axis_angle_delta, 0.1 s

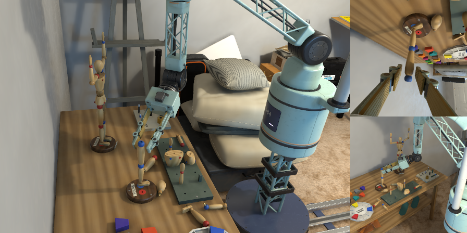R 804 190 206, 54 72 -44, -80 60 1, 43. Camera 1000 1130 889, -27 -82 -50, -96 28 7

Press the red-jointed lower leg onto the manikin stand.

position: -1.2 -1.7 2.6; rotation: -1.00 0.03 -0.02 1.8
